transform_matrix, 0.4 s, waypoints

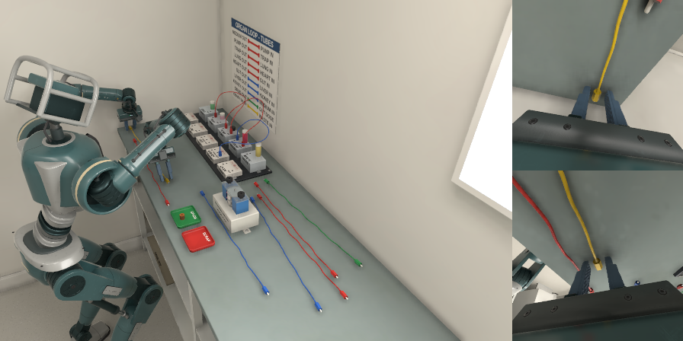R 377 -67 18, -14 -44 -89, 95 -30 0, 28. L 524 428 16, 10 34 -93, -96 29 0, 28. Base. Camera -396 -1267 973, 62 56 -55, 68 -73 2
right matrix: 0.266 0.954 -0.137 0.377 0.847 -0.299 -0.439 -0.067 -0.460 0.001 -0.888 0.018; gripper: 0.028
left matrix: -0.276 -0.956 0.102 0.524 -0.892 0.294 0.342 0.428 -0.357 0.004 -0.934 0.016; gripper: 0.028
base: 0.000 0.000 0.000

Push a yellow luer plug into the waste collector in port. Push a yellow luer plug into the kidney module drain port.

right matrix: 0.266 0.954 -0.136 0.377 0.848 -0.298 -0.438 -0.067 -0.459 0.001 -0.889 0.013; gripper: 0.000
left matrix: -0.275 -0.956 0.105 0.524 -0.892 0.294 0.342 0.428 -0.358 0.001 -0.934 0.012; gripper: 0.000
